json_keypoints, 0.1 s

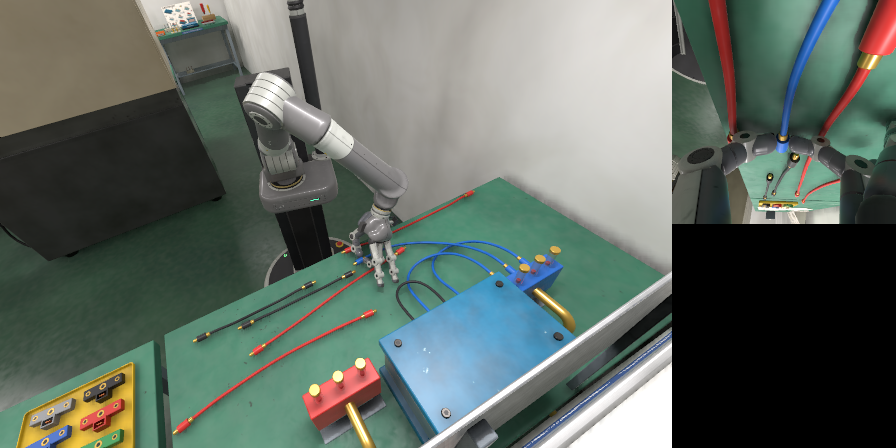R 413 209 10, 19 -41 -89, 91 41 1, 13, tips 0 -21 158, 30 126 156, 0 16 158, -30 123 158. Base. Camera 1047 119 811, -72 3 -70, 16 98 -12
{"arm": {"points": [390.0, 258.3, 117.4, 398.0, 202.5, 10.1, 428.4, 216.2, 10.5], "thumb": [0.0, -20.9, 157.7], "index": [30.3, 125.9, 155.6], "middle": [0.0, 15.7, 158.5], "ring": [-30.3, 122.9, 158.3]}, "base": [0.0, 0.0, 0.000]}

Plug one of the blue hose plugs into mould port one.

{"arm": {"points": [391.0, 259.2, 108.5, 398.0, 202.6, 1.7, 428.1, 216.2, 1.5], "thumb": [0.0, -20.0, 157.7], "index": [30.3, 124.4, 157.0], "middle": [0.0, 17.1, 160.0], "ring": [-30.3, 124.6, 157.2]}, "base": [-0.1, 0.0, 0.000]}
